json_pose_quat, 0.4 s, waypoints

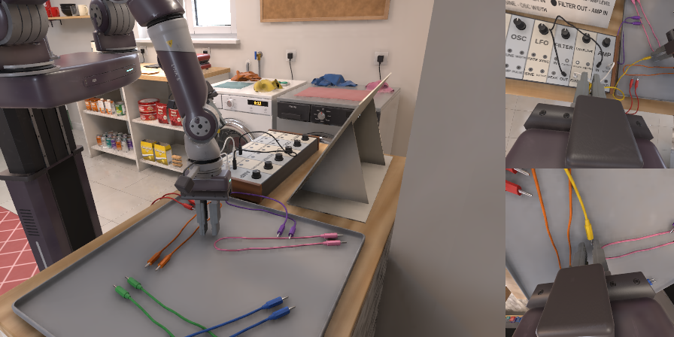R 461 -271 886, 1 -10 -99, 100 5 1, 15. L 413 25 1019, 61 -25 -75, -38 -93 0, 10. Base. Camera 655 -826 1286, -16 89 -42, 99 16 -3
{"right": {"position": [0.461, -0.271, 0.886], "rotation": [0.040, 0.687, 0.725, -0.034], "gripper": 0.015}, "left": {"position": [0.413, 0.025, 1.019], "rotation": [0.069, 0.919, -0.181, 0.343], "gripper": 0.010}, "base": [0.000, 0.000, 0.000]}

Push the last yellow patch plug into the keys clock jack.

{"right": {"position": [0.466, -0.271, 0.880], "gripper": 0.000}, "left": {"position": [0.414, 0.025, 1.019], "gripper": 0.000}}
